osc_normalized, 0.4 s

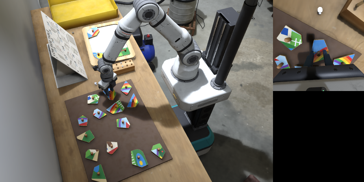R 512 -53 900, 0 1 -100, -82 -57 0, 30. Base. Camera 652 827 2078, -20 -56 -80, -94 34 -1

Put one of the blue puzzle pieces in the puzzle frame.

[0.000, -0.001, -0.009, 0.000, 0.000, 0.000, 0.99, 0.000, 0.000, 0.000]
